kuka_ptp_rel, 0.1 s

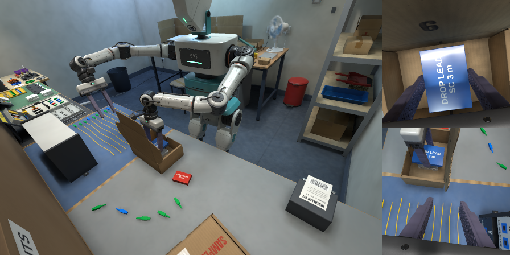R joints 102 40 -100 58 -54 80 -69, 605 -221 230, 7 50 -87, 100 -8 3, 52. L joints 70 7 -72 74 57 -94 58, 543 6 62, 17 0 -99, -5 -100 -1, 83. Torso joints 359. Base. Camera 900 610 660, -58 -54 -60, -62 78 -11

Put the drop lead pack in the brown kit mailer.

R: PTP_REL {A1 0.00, A2 -0.07, A3 -0.01, A4 -0.04, A5 -0.01, A6 0.00, A7 0.03}
L: PTP_REL {A1 -0.52, A2 0.03, A3 -0.18, A4 -0.18, A5 -0.38, A6 0.53, A7 -0.10}
L: GRIP(80.3)
